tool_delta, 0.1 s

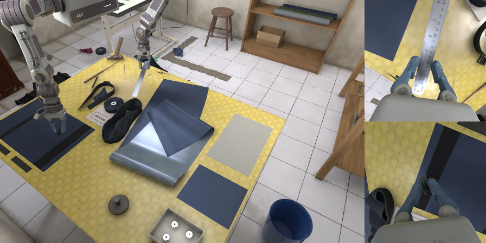R -525 744 670, 2 94 -34, -100 0 -4, 11. L -213 735 1144, -4 94 -33, -100 -1 10, 24. Base. Camera 846, 0 72 69, 100 0 0

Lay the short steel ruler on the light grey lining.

R500500500500500500489 L500500500500500500476 B558503500
